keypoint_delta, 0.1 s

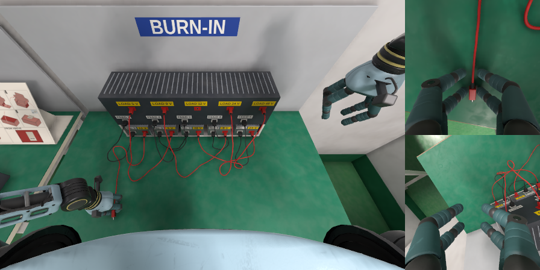R 350 303 269, 0 100 0, -91 0 42, 29, tips 19 -23 131, 19 23 131, -19 22 131, -19 -23 131. L -359 671 98, 0 100 0, 96 0 28, 17, tips 18 15 131, 19 -18 131, -19 -16 131, -19 15 131. Base. Head 0 57. Camera 686, 0 84 55, 100 0 0

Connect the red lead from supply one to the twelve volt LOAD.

R500500500504500499496500502t500500500i500500500m500500500r500500500 L500502501484500495518501505t500495500i500505500m500504501r500495500 B500500500
